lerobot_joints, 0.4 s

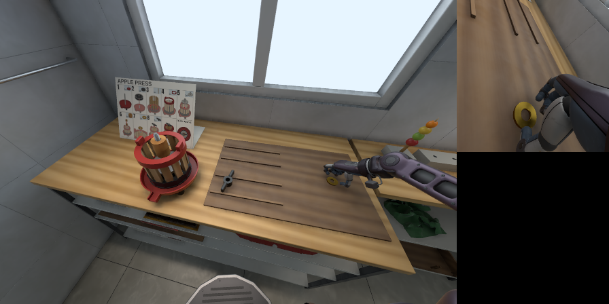R joints 67 80 -86 78 118 -42 -48, 471 -440 19, 0 0 -100, 87 50 0, 29, tips 12 11 91, 13 68 91, 5 37 62, -8 34 55, -18 33 50. Torso joints 602. Base. Camera 132 -7 527, 71 -3 -70, -4 -100 0
{"j1.pos": 67.3, "j2.pos": 79.8, "j3.pos": -86.2, "j4.pos": 78.0, "j5.pos": 118.4, "j6.pos": -42.1, "j7.pos": -48.3, "grip.pos": 36, "thumb_x.pos": 12.4, "thumb_y.pos": 10.9, "thumb_z.pos": 90.7, "index_x.pos": 13.0, "index_y.pos": 67.7, "index_z.pos": 91.1, "middle_x.pos": 5.1, "middle_y.pos": 36.7, "middle_z.pos": 62.3, "ring_x.pos": -8.1, "ring_y.pos": 34.1, "ring_z.pos": 55.4, "little_x.pos": -17.6, "little_y.pos": 32.9, "little_z.pos": 50.3, "t1.pos": 602.4, "forward.pos": 0.0, "left.pos": 0.0, "turn_left.pos": 0.0}

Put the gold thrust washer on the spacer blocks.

{"j1.pos": 65.7, "j2.pos": 79.1, "j3.pos": -86.4, "j4.pos": 77.2, "j5.pos": 119.6, "j6.pos": -40.6, "j7.pos": -49.9, "grip.pos": 37, "thumb_x.pos": 12.1, "thumb_y.pos": 10.3, "thumb_z.pos": 91.3, "index_x.pos": 12.8, "index_y.pos": 67.3, "index_z.pos": 91.4, "middle_x.pos": 5.1, "middle_y.pos": 36.7, "middle_z.pos": 62.4, "ring_x.pos": -8.2, "ring_y.pos": 34.1, "ring_z.pos": 55.5, "little_x.pos": -17.4, "little_y.pos": 32.9, "little_z.pos": 50.4, "t1.pos": 602.4, "forward.pos": 0.0, "left.pos": 0.0, "turn_left.pos": 0.0}
